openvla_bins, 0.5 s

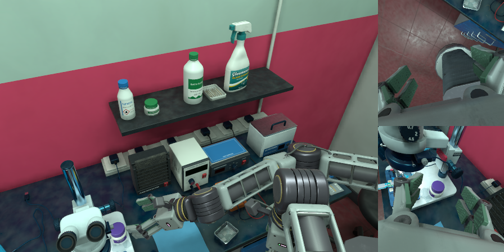R -147 271 829, -85 29 44, 19 -62 77, 79. L 188 290 624, 0 78 62, 34 -58 74, 112. Camera 882, 1 -78 -62

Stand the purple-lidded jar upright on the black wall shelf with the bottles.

128 148 144 128 128 128 181 128 148 144 128 128 128 255
